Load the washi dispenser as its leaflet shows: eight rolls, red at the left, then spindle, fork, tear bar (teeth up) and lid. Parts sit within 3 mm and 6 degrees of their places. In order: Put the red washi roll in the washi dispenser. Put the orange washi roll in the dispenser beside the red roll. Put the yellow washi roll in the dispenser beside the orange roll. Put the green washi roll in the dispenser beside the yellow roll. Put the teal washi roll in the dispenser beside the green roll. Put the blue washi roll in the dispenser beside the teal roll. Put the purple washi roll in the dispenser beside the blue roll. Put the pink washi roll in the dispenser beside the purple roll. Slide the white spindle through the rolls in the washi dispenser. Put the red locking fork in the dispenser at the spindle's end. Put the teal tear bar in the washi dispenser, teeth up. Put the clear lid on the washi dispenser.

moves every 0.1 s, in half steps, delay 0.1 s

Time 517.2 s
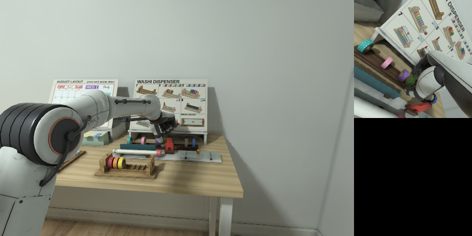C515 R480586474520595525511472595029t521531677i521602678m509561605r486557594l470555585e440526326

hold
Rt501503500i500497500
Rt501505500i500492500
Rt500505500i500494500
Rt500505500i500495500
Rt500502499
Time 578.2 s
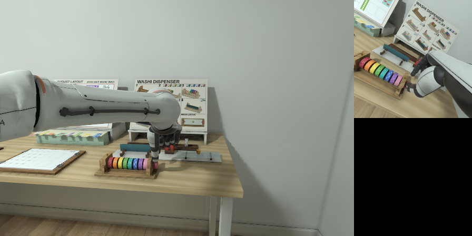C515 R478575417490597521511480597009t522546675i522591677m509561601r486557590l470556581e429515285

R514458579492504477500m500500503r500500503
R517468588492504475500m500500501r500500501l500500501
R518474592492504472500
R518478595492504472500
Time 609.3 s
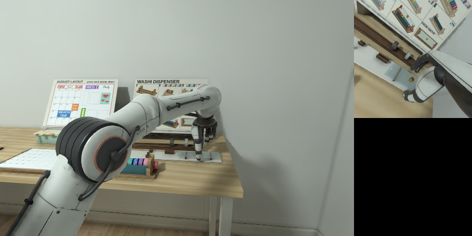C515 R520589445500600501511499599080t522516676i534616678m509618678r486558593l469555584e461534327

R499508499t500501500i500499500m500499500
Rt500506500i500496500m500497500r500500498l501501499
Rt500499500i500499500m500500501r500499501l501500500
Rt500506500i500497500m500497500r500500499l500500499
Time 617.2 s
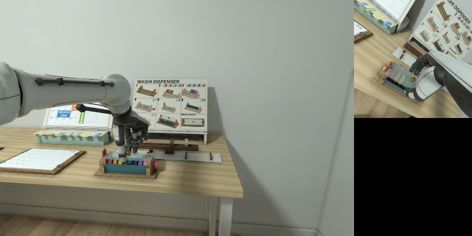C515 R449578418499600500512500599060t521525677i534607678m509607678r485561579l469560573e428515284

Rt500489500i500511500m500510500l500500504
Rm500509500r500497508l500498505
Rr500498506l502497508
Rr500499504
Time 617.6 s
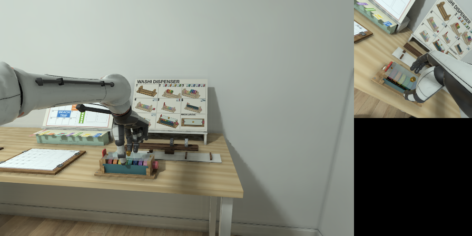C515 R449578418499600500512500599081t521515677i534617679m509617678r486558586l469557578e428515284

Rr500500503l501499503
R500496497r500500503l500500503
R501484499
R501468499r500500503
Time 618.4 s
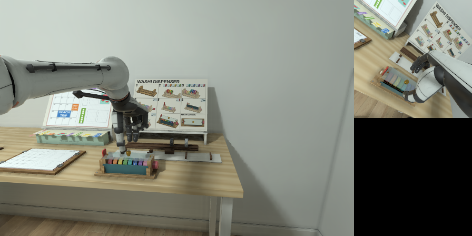C515 R450561417502600505511494599082t521514677i534618678m509618678r486557593l470555585e427515280

R518414473524502487500
R520428472524502485500
R517452477518500487500
R511470486513500493500
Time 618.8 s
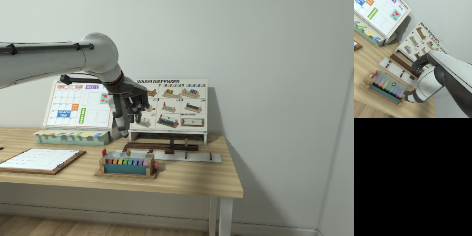C515 R455545412512597522511477597082t521514677i534618678m509618678r486557594l470555584e424516268

R506486494506500497500
hold
hold
hold
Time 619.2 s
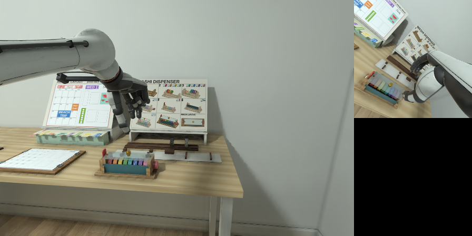C515 R456544412513596524511474596082t521514677i534618678m509618678r486557594l470555584e423516267

hold
hold
hold
hold
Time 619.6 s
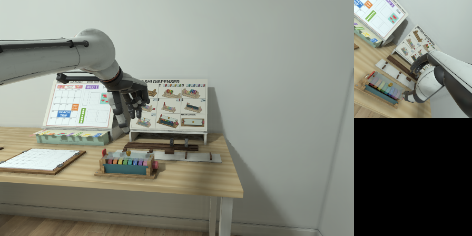C515 R456544412513596524511474596082t521514677i534618678m509618678r486557594l470555584e424516267

hold
hold
hold
hold
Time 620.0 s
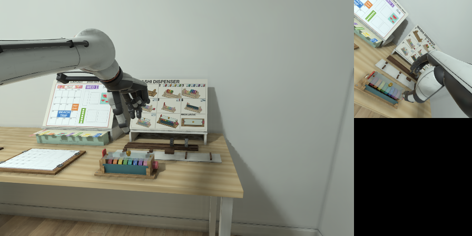C515 R456544412513596524511474596082t521514677i534618678m509618678r486557594l470555584e424516267

done
